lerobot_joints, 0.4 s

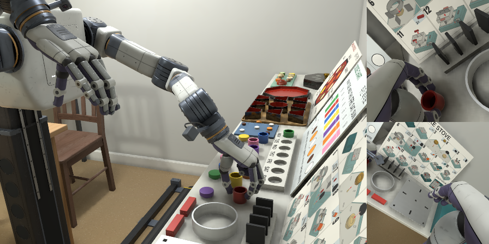R joints 86 80 -59 126 -101 86 -136, 460 -333 301, 0 0 -100, 100 0 0, 96, tips 15 -12 123, 21 106 124, 4 106 125, -13 107 122, -28 104 102. L joints 68 -4 -77 55 31 -69 63, 679 -92 29, 0 0 -100, -100 0 0, 30, tips 15 -23 124, 24 -67 125, 7 -69 125, -10 -40 66, -21 -39 59. Torso joints 687. Base. Camera 848 -796 459, -38 87 -33, 92 38 -5
{"right_j1.pos": 85.6, "right_j2.pos": 79.9, "right_j3.pos": -58.8, "right_j4.pos": 125.7, "right_j5.pos": -101.1, "right_j6.pos": 86.0, "right_j7.pos": -135.7, "right_grip.pos": 100, "right_thumb_x.pos": 15.0, "right_thumb_y.pos": -12.0, "right_thumb_z.pos": 123.1, "right_index_x.pos": 21.1, "right_index_y.pos": 105.7, "right_index_z.pos": 124.2, "right_middle_x.pos": 3.9, "right_middle_y.pos": 106.3, "right_middle_z.pos": 125.3, "right_ring_x.pos": -12.5, "right_ring_y.pos": 106.7, "right_ring_z.pos": 121.6, "right_little_x.pos": -28.1, "right_little_y.pos": 104.4, "right_little_z.pos": 102.2, "left_j1.pos": 67.6, "left_j2.pos": -4.1, "left_j3.pos": -77.1, "left_j4.pos": 54.8, "left_j5.pos": 31.0, "left_j6.pos": -69.1, "left_j7.pos": 63.3, "left_grip.pos": 31, "left_thumb_x.pos": 15.2, "left_thumb_y.pos": -23.1, "left_thumb_z.pos": 124.2, "left_index_x.pos": 24.0, "left_index_y.pos": -66.7, "left_index_z.pos": 125.5, "left_middle_x.pos": 6.6, "left_middle_y.pos": -69.5, "left_middle_z.pos": 124.9, "left_ring_x.pos": -9.9, "left_ring_y.pos": -40.2, "left_ring_z.pos": 66.3, "left_little_x.pos": -21.1, "left_little_y.pos": -39.5, "left_little_z.pos": 59.3, "t1.pos": 686.5, "forward.pos": 0.0, "left.pos": 0.0, "turn_left.pos": 0.0}

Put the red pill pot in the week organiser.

{"right_j1.pos": 85.5, "right_j2.pos": 80.0, "right_j3.pos": -58.8, "right_j4.pos": 125.8, "right_j5.pos": -101.1, "right_j6.pos": 86.0, "right_j7.pos": -135.7, "right_grip.pos": 100, "right_thumb_x.pos": 14.9, "right_thumb_y.pos": -12.0, "right_thumb_z.pos": 123.1, "right_index_x.pos": 21.1, "right_index_y.pos": 105.6, "right_index_z.pos": 124.3, "right_middle_x.pos": 3.9, "right_middle_y.pos": 106.3, "right_middle_z.pos": 125.3, "right_ring_x.pos": -12.6, "right_ring_y.pos": 106.7, "right_ring_z.pos": 121.6, "right_little_x.pos": -28.1, "right_little_y.pos": 104.3, "right_little_z.pos": 102.2, "left_j1.pos": 68.0, "left_j2.pos": -4.0, "left_j3.pos": -77.3, "left_j4.pos": 55.1, "left_j5.pos": 31.5, "left_j6.pos": -69.4, "left_j7.pos": 63.5, "left_grip.pos": 13, "left_thumb_x.pos": 16.2, "left_thumb_y.pos": -32.9, "left_thumb_z.pos": 122.2, "left_index_x.pos": 23.9, "left_index_y.pos": -65.1, "left_index_z.pos": 125.3, "left_middle_x.pos": 6.6, "left_middle_y.pos": -64.9, "left_middle_z.pos": 123.9, "left_ring_x.pos": -9.8, "left_ring_y.pos": -40.2, "left_ring_z.pos": 63.5, "left_little_x.pos": -21.1, "left_little_y.pos": -39.5, "left_little_z.pos": 57.3, "t1.pos": 686.9, "forward.pos": 0.0, "left.pos": 0.2, "turn_left.pos": 0.0}
